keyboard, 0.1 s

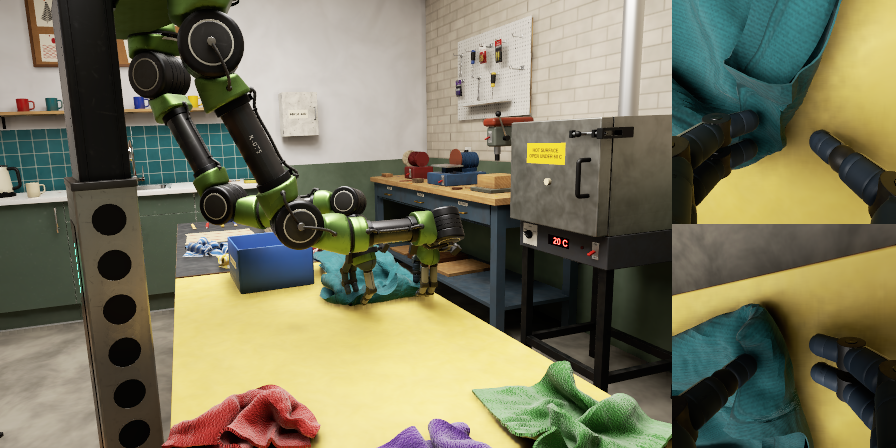R 203 389 1266, -12 93 36, 16 37 -91, 38, tips 0 -28 145, 12 27 147, -12 27 146. L 39 390 1217, -9 95 29, 50 30 -81, 37, tips 0 27 145, 12 -26 147, -12 -27 146. Base. Camera 1227, -1 17 99, 100 4 0

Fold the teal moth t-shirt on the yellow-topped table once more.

R> d1 s2 x2 L> d1 s2 x1
